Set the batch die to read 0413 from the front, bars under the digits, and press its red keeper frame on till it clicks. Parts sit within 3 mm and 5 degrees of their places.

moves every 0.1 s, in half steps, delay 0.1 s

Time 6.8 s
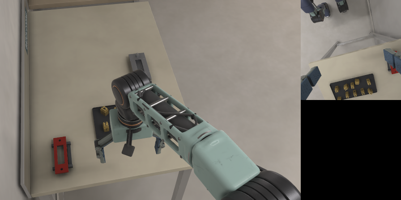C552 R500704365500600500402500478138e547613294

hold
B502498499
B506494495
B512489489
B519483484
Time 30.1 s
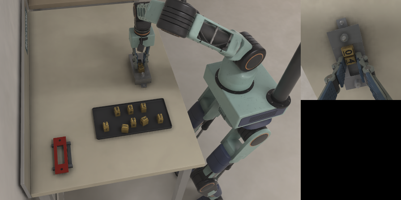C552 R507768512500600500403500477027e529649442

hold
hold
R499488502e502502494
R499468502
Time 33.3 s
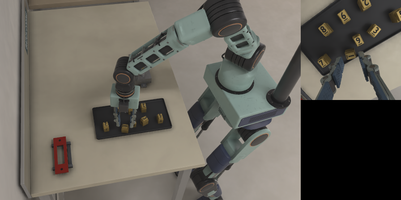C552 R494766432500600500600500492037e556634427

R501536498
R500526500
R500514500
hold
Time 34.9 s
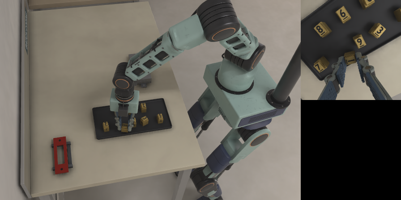C552 R494767432500600500600500492025e555634428

R507418546500536500500
R510438572500562500500e532472520
R513468589501582498500e512488510
R514492594501592498500e497500503
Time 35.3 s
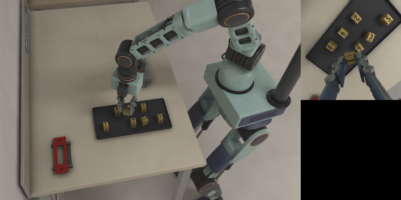C552 R496754446500600500587500451025e562628433

R513498591502594501500e489506501
R511500589502592501500e484508497
R512500587500590500500e478512498
R512500587501592498500
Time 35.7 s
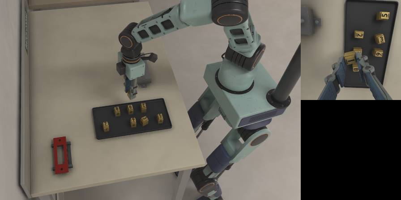C552 R498754466500600500536500407025e559629433

R514500588502592499500
R514500588502592501500
R513498589502592501500e460526501
R511498589500592500500e451532502
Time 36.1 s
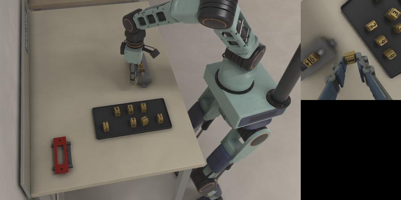C552 R501754485500600500467500405025e551633433

R511500589502592501500e448536507
R512500591502592501500e445536517
R514500594502590501500e442538527
R512504593500578500500e443536537
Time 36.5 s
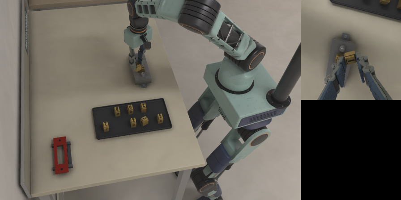C552 R504754505500600500415500448025e539641437

R511508583500560500500e448534541
R510514559502538501500
R505516533502518501500
R503512511
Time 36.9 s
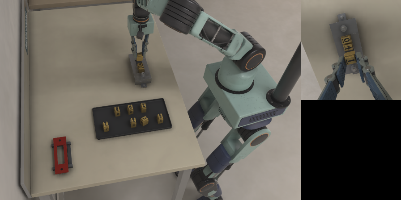C552 R506757518500600500403500477025e531647444

hold
hold
hold
R501506498500500500500
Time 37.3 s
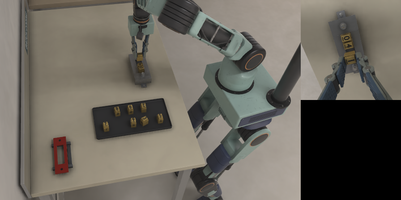C552 R506757518500600500403500477025e530647444

R501516496
R501526496
R501528498
R501526498
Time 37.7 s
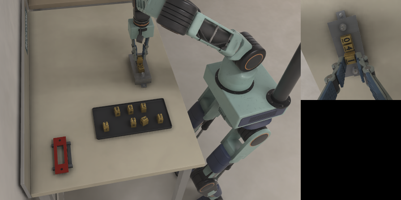C552 R506762518500600500403500477025e529649445

R501520498
R499520498
R501518498
R501512498
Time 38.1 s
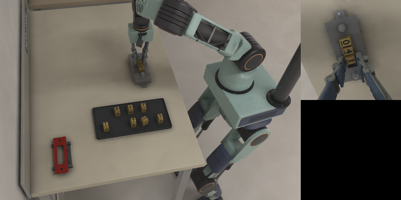C552 R506767518500600501403500477025e527650446

hold
hold
R501502498500500500510
hold
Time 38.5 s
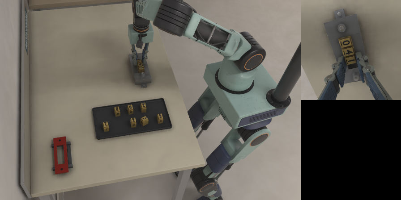C552 R506768517500600500403500477026e527651446

hold
hold
R500496500
R500478500
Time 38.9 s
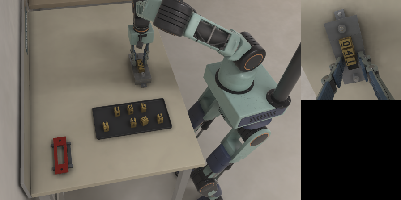C552 R506768517500600501403500477035e527650446

R500460494e517484484
R504452457498496499500e538474457
R508458417500490500500e560468432
R510474388500486500500e574468420
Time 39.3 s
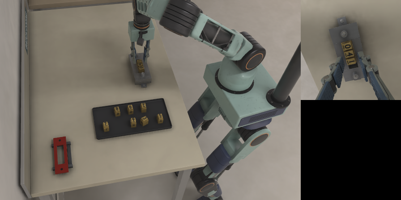C552 R507758508499600500403500474035e535645437

R511492378501482498500e575476422
R511500378499482498500e574484426
R510500376498482499500e577488431
R511500378498480499500e578490440
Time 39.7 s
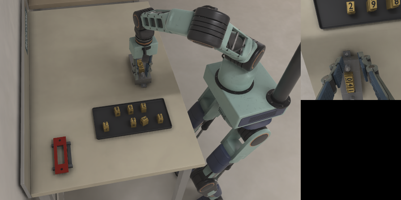C552 R509757482500600501408500461035e552641421

R512502376498480499500e581494445
R511502378498482499500
R511504378498482499500
R509510392498484499500
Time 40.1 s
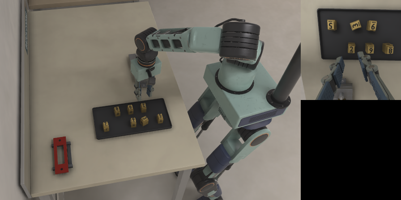C552 R512758455500600501414500449035e570640409

R508518411498490499500e541514468
R504524443498494499500
R501526475
R499516496
